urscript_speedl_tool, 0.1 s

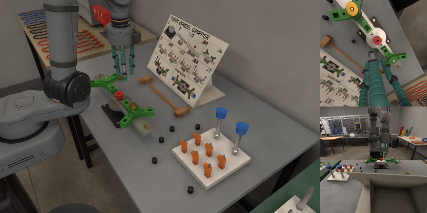R -142 506 843, -2 100 0, -80 -1 -60, 45. Base. Camera 1523, 0 63 78, 100 0 0

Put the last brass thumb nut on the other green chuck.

speedl(in_tool([-0.227, -0.149, 0.049, 0.02, 0.01, -1.86]), a=5)
rq_move(166)
set_base([0.000, 0.000, 0.00])
